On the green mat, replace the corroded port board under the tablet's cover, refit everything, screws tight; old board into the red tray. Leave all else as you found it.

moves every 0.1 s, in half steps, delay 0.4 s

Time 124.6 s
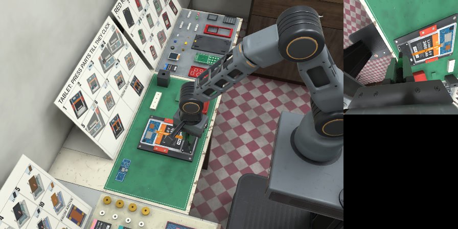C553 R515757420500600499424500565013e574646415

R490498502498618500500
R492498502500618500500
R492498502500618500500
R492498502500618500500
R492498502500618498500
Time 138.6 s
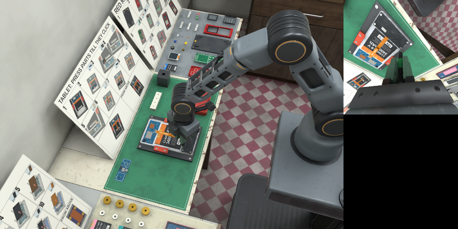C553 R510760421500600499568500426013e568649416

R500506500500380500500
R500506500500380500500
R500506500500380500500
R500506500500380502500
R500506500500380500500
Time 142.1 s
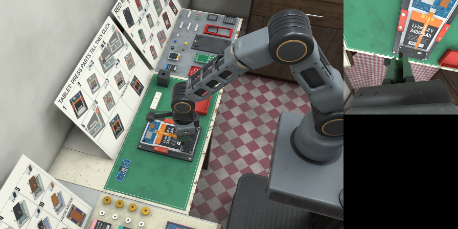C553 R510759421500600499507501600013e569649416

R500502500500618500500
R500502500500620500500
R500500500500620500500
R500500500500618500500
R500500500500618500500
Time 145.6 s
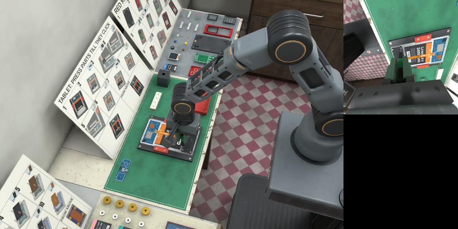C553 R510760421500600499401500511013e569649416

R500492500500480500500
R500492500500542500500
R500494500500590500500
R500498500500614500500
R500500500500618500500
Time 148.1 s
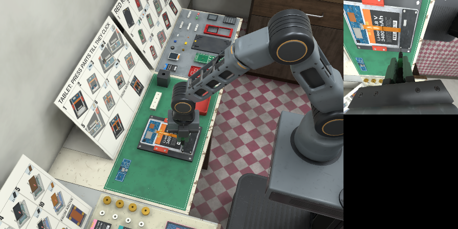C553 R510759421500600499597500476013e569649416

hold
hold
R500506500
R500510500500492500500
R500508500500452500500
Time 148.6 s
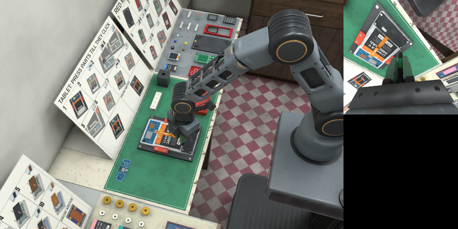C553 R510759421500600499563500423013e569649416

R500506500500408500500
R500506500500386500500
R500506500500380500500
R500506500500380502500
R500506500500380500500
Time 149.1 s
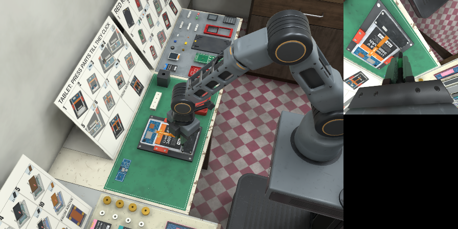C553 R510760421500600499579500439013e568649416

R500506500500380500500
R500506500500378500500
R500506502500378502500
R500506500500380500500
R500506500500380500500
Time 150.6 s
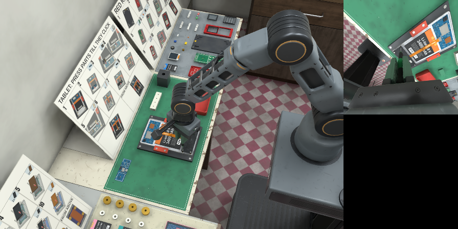C553 R510760421500600500415500552013e569649416

R500504500500388502500
R500498500500428500500
R500492500500480500500
R500492500500542500500
R502494500500590500500
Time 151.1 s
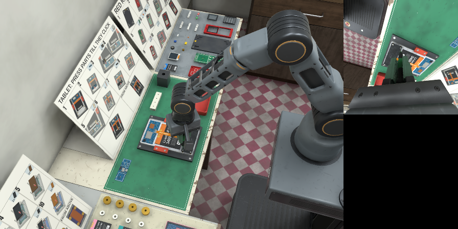C553 R510760421500600499414499449013e569649416

R500498500500614500500
R500500500500618500500
R500502500500618498500
R500502500500618498500
R500500500500618500500
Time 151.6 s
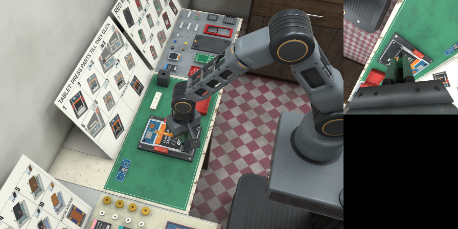C553 R510759421500600499405499469013e570648416

R502500500500618500500
R500500500500618500500
R500500500500620500500
R500500500500620500500
R500500500500618500500
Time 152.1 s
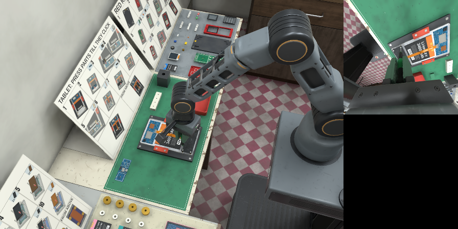C553 R510759421500600499428500570013e569649416

R500502500500618500500
R500502500500618500500
R500500500498620500500
R500500500498618500500
R500500500500618500500
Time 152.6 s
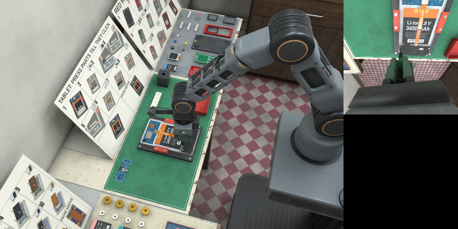C553 R510759421500600500528500596013e569649416

R500500500500620500500
R498500500500618500500
R500500500500618500500
R500500500500618498500
R500500500500612500500
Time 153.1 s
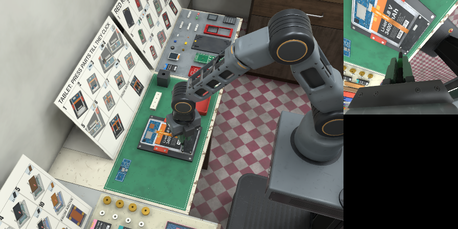C553 R510759421500600499598500519013e569649416

R500500500500572500500
R500500500
hold
R500500500500500500500
hold
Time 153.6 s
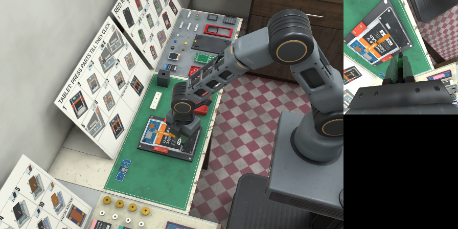C553 R510759421500600499567500426013e569649416

R500500500
R500504500
R500510500500492500500
R500508500500454500500
R500506500500412500500
R500506500500390500500
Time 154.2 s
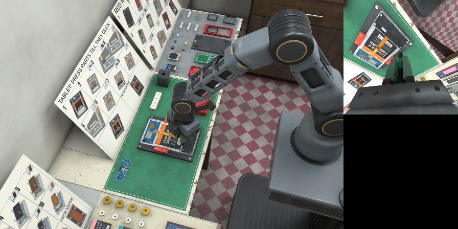C553 R510760421500600499564500423013e569649416

R500506500500386500500
R500506500500386500500
R500506500500384500500
R500506500500384500500
R500506500500384500500
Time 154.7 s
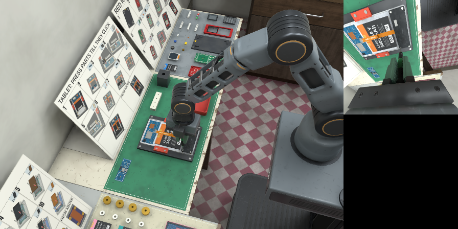C553 R510760421500600499599500485013e569649416

R500506500500386500500
R500506500500386500500
R500506500500384500500
R500506500500384500500
R500506502500384500500
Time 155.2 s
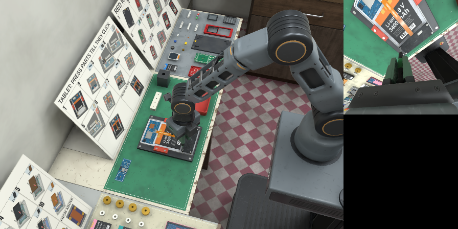C553 R510760421500600499563500578013e569649416

R500506502498386500500
R500506500500386500500
R500506500500386500500
R500506500500384500500
R500506500500384500500
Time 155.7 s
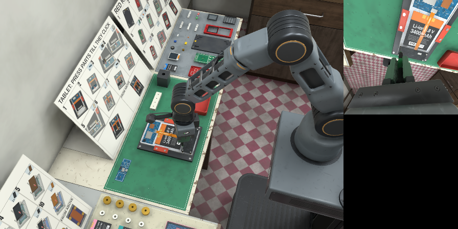C553 R510760421500600499464501593013e569649416

R500506500500384502500
R502506500500394500500
R500506500500432500500
R500506500500472500500
hold
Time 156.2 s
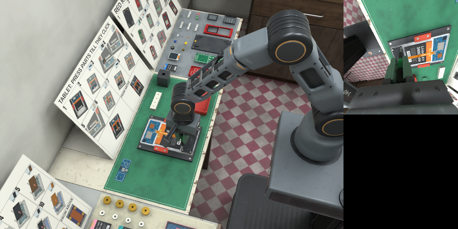C553 R510760421500600500401500516013e569649416

hold
R500500500500494500500
R500492502500492500500
R499476511500506500500
R496462524500528500500
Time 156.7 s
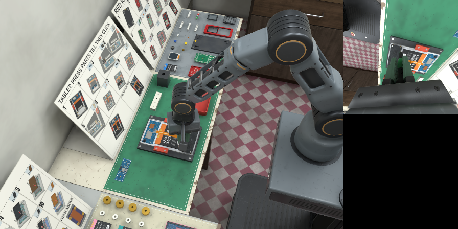C553 R510760421500600499401500485013e569649416

R487470555500554500500
R480482584500576498500
R478490599500586498500
R478490601500588500500
R478490601502588500500
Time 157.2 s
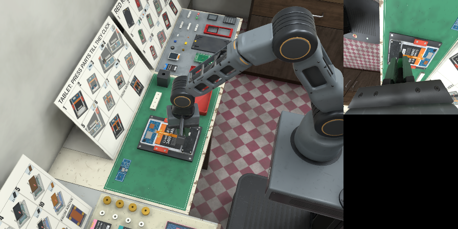C553 R508754427499600500400499503013e571648418

R477490603502590500500
R476490601502588500500
R476490601500588500500
R476492601500590500500
R476492601502590500500
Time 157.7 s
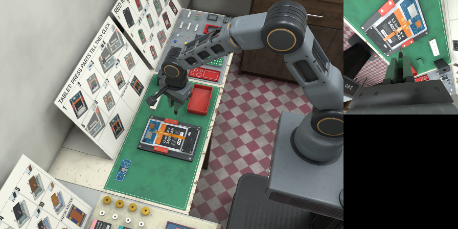C553 R503751454500600499433501574013e568652430

R476492601502590500500
R476494601502590500500
R477498597500590500500
R479500588500582502500
R484502568502564501500
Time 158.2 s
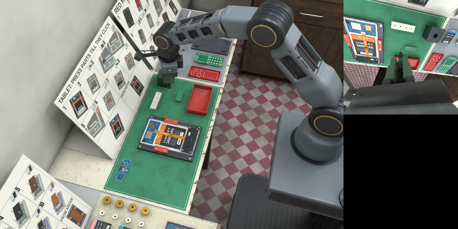C553 R497749481500600499509501600013e563662442

R490502548502546500500
R493502529500528500500
R496500516500514500500
hold
hold
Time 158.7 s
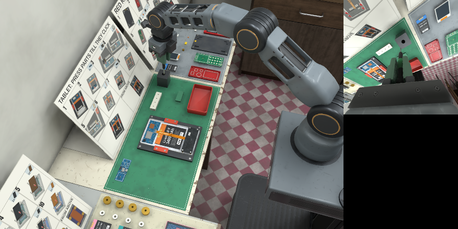C553 R493749501500600499568501573013e558676453

hold
R500500500
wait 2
R500518502
R500536502
R500548502
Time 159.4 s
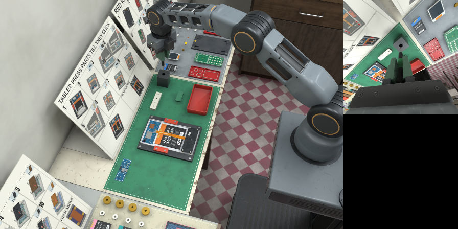C553 R492749503500600499573501569013e558678454

R500550500
R500548500
R500542500
R500528500
R500514500
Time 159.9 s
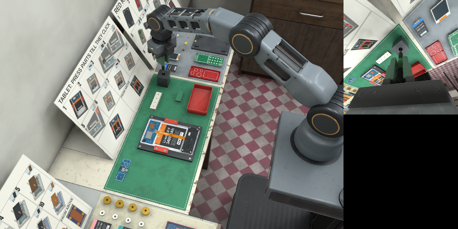C553 R492758503500600499573501569013e557682456

R500506500
hold
hold
hold
hold
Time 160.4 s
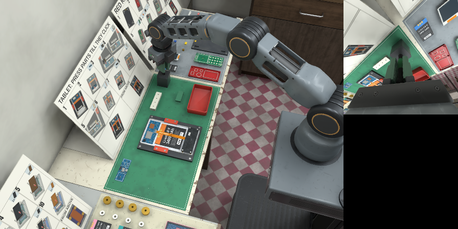C553 R492764503500600499573501569013e556685456

R500500500500500500519
hold
hold
hold
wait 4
R500480500
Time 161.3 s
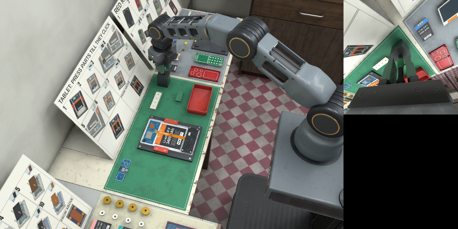C553 R492765503500600499573501569031e556685456

R500458500
R500430500
R502418493500496500507
R513436462500474500500
R526468425500448500514
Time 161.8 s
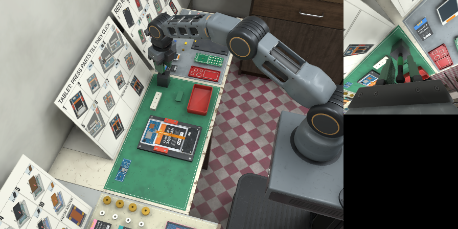C553 R492760503500600499573501569032e556683456

R533492405500434500500
R535504402500430500514
R535516404500426500500
R533524405498424500500
R533532405498422499500
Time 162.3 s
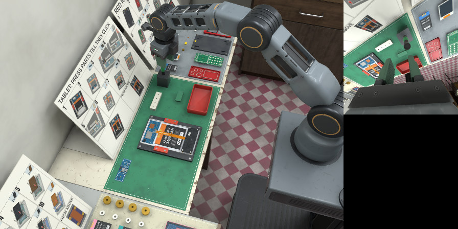C553 R496748490500600500548501588044e562666447

R532538407500420498500
R532542409500418500500
R531544412498416500500
R531546412498416500500
R531546412500418500500
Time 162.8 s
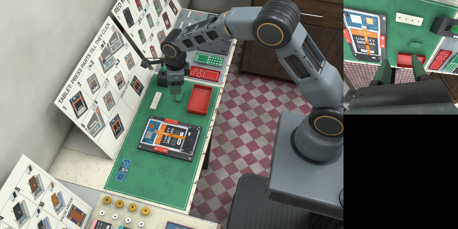C553 R505755465500600500479500598049e567655435

R531544413500422500500
R529542420500426500500
R522536441498444500500
R515528461498464500500
R508520482500482500500
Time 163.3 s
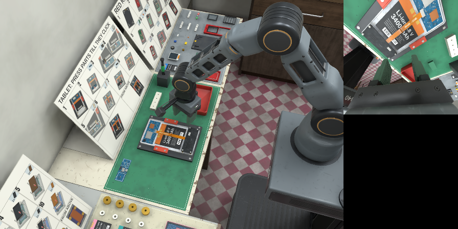C553 R513767441500600500418500557049e566652426

R502514493500492500500
R500508498
hold
hold
hold
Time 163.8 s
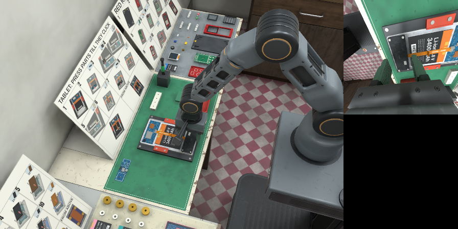C553 R517774432500600500404500528049e564654422

hold
R500510500
R500522500
R500526500
R498520500
R500514500
R498510500
hold
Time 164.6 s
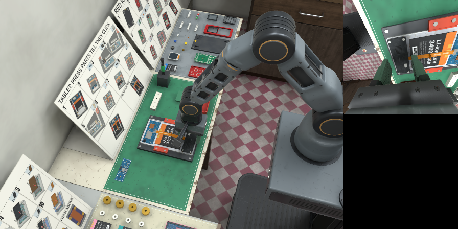C553 R516777432500600499404500529049e561656423

hold
R502500500500502500494
hold
R500500500500500500500
hold
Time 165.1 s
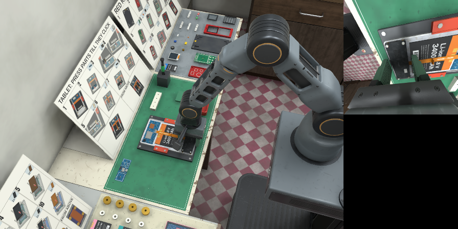C553 R516780432500600499404500529049e560658423

R500500500500500500494
hold
R498500500500500500494
hold
R498500500500500500494
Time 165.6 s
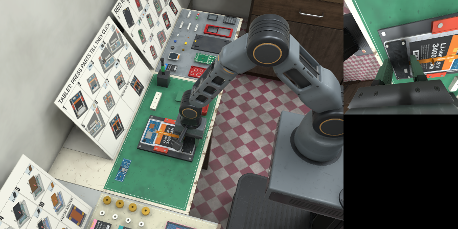C553 R516780432500600499404500529039e560658423

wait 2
R498496500
R498492500
R500490500
R500492500
hold
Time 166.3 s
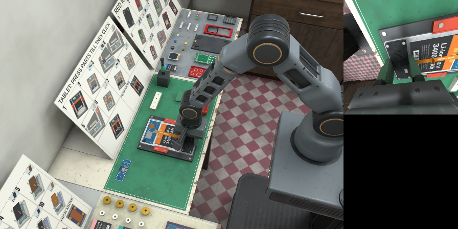C553 R516780432500600499404500529037e560657423

hold
hold
hold
hold
R499484496
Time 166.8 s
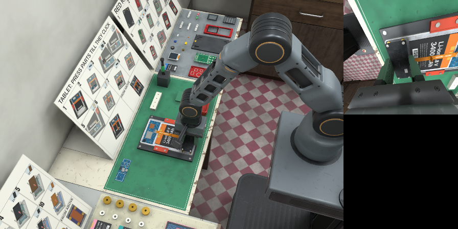C553 R516778432500600499404500529037e561656423

R493468489
R479468466
R464478439
R455490421
R451496415
R450500416
R449500414
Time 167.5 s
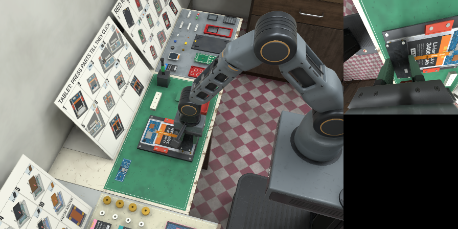C553 R513773427500600499404500529037e562654419

R449502414
R452506419
R463528437
R475550457
R488556478
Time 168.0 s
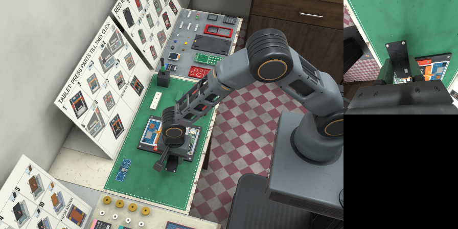C553 R500772404500600500404500529037e556660407

R497544495
R500526502
R500514502
R498506500
hold
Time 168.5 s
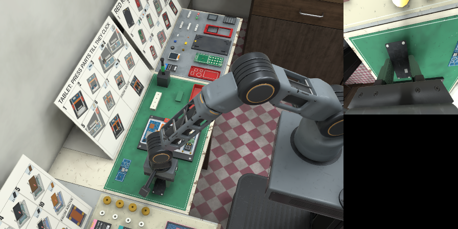C553 R492782392500600499404501529037e549670402

hold
hold
hold
hold
R502502501500500500513
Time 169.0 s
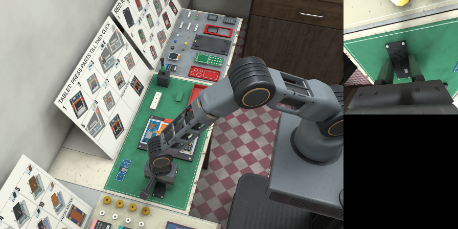C553 R492784392500600499404500529037e548671402

hold
hold
hold
R500502500
hold
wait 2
